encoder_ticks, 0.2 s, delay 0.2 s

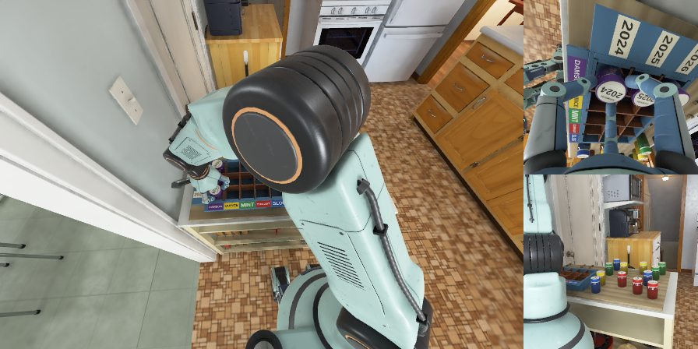R joints -48 31 101 -18 43 75, 352 360 98, 9 -6 -99, 96 -26 11, 47, tips 0 -31 146, 27 17 146, -27 16 146. Torso joints 278. Base. Head -4 58. Camera 41 205 684, 53 -4 -85, -7 -100 0
1507,2397,3196,1848,2541,2906,47,0,-31,146,27,17,146,-27,16,146,278,0,0,2048,2002,2707

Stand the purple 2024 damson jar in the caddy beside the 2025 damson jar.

1562,2324,3249,1867,2552,2834,57,0,-36,146,31,18,147,-31,18,146,278,0,0,2048,2000,2706
